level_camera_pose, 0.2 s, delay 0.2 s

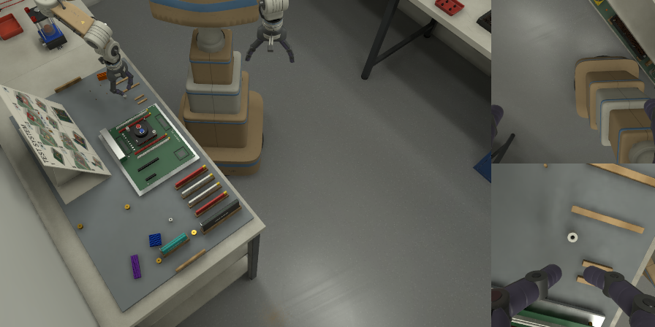R -495 1306 1032, 0 100 0, 62 0 79, 19, tips 0 -19 146, 0 17 146. L 77 1028 942, 0 100 0, -100 0 5, 126, tips 0 75 146, 0 -74 147. Base. Camera 1388, 0 88 47, 100 0 0
R376826508500600500562500579019t500500500i500500500 L519757485500600500400500505126t500500500i500500500 B500500500

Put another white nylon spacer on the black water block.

R372828511500600500579500561024t500498500i500503500 L519757486500600500400500505126
